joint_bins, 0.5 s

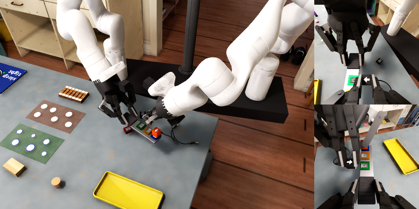R joints -20 19 -31 120 -45 28 92, 479 -143 113, 28 53 -80, 88 -47 0, 34. L joints 10 43 -27 74 -23 66 98, 477 -66 129, -29 -55 -78, -88 47 0, 19. Camera 993 64 728, -68 -14 -72, -20 98 -1

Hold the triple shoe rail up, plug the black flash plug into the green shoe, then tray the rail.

128 128 128 128 128 128 128 0 129 129 128 125 128 129 127 2
